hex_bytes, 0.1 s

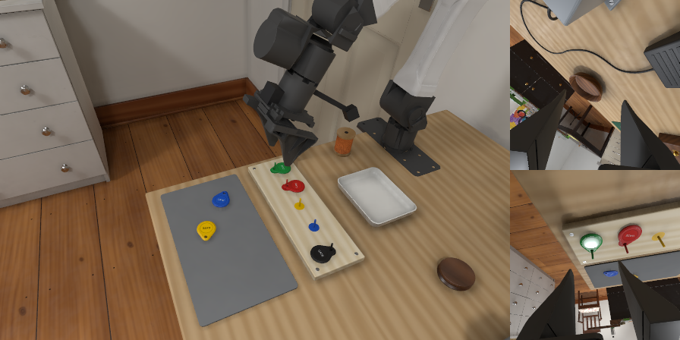R 54 405 487, -43 88 -20, 41 0 -91, 60. L 327 343 -66, -60 78 -21, 73 42 -54, 75. Camera 1225, 1 68 73, 100 -1 0

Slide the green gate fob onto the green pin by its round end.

7EF7F974E80080080031C800800800800800800000
